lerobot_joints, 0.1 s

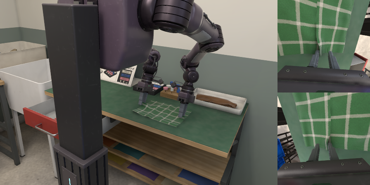R joints 72 7 -116 48 -72 17 41, 463 -116 849, -34 -2 -94, 94 3 -34, 27. L joints 72 14 -115 56 -70 15 46, 453 134 849, -34 -2 -94, -94 -4 34, 27. Torso joints 877. Base. Camera -527 -546 1404, 75 54 -38, 59 -81 2
{"right_j1.pos": 71.5, "right_j2.pos": 7.3, "right_j3.pos": -116.0, "right_j4.pos": 47.9, "right_j5.pos": -71.9, "right_j6.pos": 17.3, "right_j7.pos": 41.1, "right_grip.pos": 24, "left_j1.pos": 72.1, "left_j2.pos": 13.8, "left_j3.pos": -114.8, "left_j4.pos": 55.6, "left_j5.pos": -69.7, "left_j6.pos": 15.5, "left_j7.pos": 46.4, "left_grip.pos": 24, "t1.pos": 876.6, "forward.pos": 0.0, "left.pos": 0.0, "turn_left.pos": 0.0}

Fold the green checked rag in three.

{"right_j1.pos": 71.5, "right_j2.pos": 7.0, "right_j3.pos": -116.1, "right_j4.pos": 47.4, "right_j5.pos": -71.9, "right_j6.pos": 17.5, "right_j7.pos": 40.9, "right_grip.pos": 24, "left_j1.pos": 72.1, "left_j2.pos": 13.7, "left_j3.pos": -114.9, "left_j4.pos": 55.1, "left_j5.pos": -69.7, "left_j6.pos": 15.7, "left_j7.pos": 46.1, "left_grip.pos": 24, "t1.pos": 876.6, "forward.pos": 0.0, "left.pos": 0.2, "turn_left.pos": 0.0}
